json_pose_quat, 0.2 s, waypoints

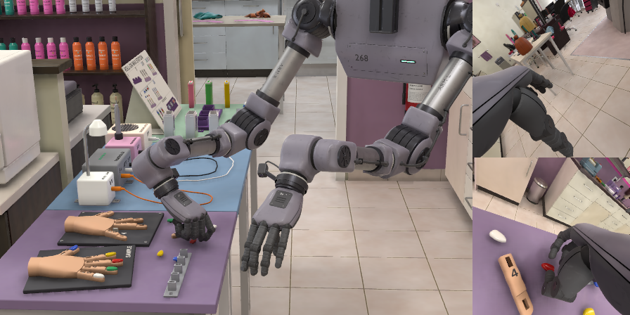R 456 -332 6, -1 1 -100, -8 100 2, 10, tips 15 29 109, 22 64 109, 5 44 74, -11 40 67, -27 38 59. L 675 18 139, 14 -4 -99, -99 -11 -14, 96, tips 15 12 123, 26 -105 124, 5 -106 125, -16 -106 122, -40 -102 103. Base. Camera 1730 704 739, -78 -55 -30, -57 82 -2
{"right": {"position": [0.456, -0.332, 0.006], "rotation": [0.005, 0.042, -0.999, -0.007], "gripper": 0.010, "thumb": [0.015, 0.029, 0.109], "index": [0.022, 0.064, 0.109], "middle": [0.005, 0.044, 0.074], "ring": [-0.011, 0.040, 0.067], "little": [-0.027, 0.038, 0.059]}, "left": {"position": [0.675, 0.018, 0.139], "rotation": [0.033, -0.741, 0.668, -0.064], "gripper": 0.096, "thumb": [0.015, 0.012, 0.123], "index": [0.026, -0.105, 0.124], "middle": [0.005, -0.106, 0.125], "ring": [-0.016, -0.106, 0.122], "little": [-0.040, -0.102, 0.103]}, "base": [0.000, 0.000, 0.000]}

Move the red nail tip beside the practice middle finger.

{"right": {"position": [0.456, -0.332, 0.004], "rotation": [0.005, 0.041, -0.999, -0.007], "thumb": [0.016, 0.029, 0.108], "index": [0.022, 0.064, 0.110], "ring": [-0.011, 0.040, 0.066]}}
